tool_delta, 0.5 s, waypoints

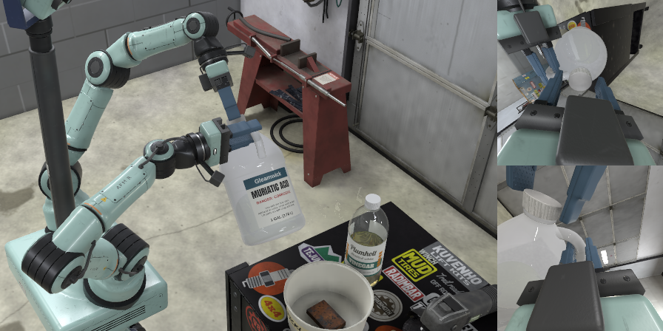R 10 808 1149, 88 1 47, 8 -99 -13, 22. L -36 819 1227, 34 72 -60, 1 64 77, 64. Camera 2138, 0 62 79, 100 0 0

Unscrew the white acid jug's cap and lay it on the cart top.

R501502499499500498478 L501500508500500500457
